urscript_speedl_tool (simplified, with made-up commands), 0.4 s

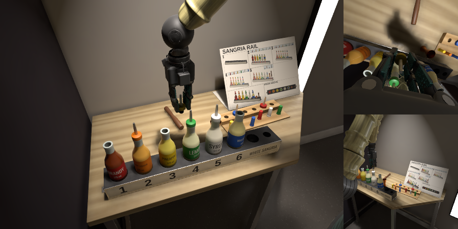R 6 389 562, 0 100 1, 96 0 28, 28. Camera 623, -4 61 79, 100 6 0

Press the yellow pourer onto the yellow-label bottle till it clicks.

speedl(in_tool([-0.150, -0.149, -0.068, 0.00, -0.01, 0.02]), a=5)
rq_move(255)
